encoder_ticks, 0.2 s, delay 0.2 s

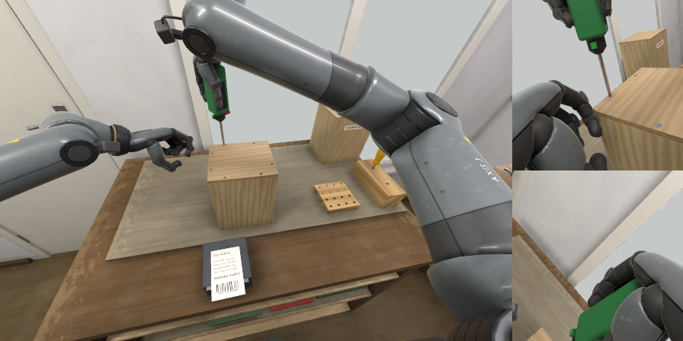R joints 90 40 -51 98 66 -91 55, 596 35 392, 4 -1 -100, 95 31 4, 35, tips 7 20 122, 25 69 124, 6 74 124, -15 76 121. L joints 49 88 -41 127 101 -35 22, 536 125 255, -2 -46 -89, -81 52 -25, 8, tips 17 -30 107, 25 -64 109, 6 -44 75, -13 -40 66. Torso joints 634. Base. Head -8 43. Camera 129 -11 575, 73 -10 -68, -14 -99 0
3070,2498,1465,3168,2797,1008,2671,35,7,20,122,25,69,124,6,74,124,-15,76,121,2600,3048,1580,3495,3197,1646,2297,8,17,-30,107,25,-64,109,6,-44,75,-13,-40,66,634,0,0,2048,1959,2536

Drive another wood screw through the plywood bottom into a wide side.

3072,2493,1465,3160,2803,1000,2679,20,21,68,102,24,44,115,6,59,120,-14,69,120,2602,3044,1579,3491,3198,1644,2295,8,17,-29,108,26,-64,109,6,-43,74,-13,-40,66,634,0,0,2048,1959,2536
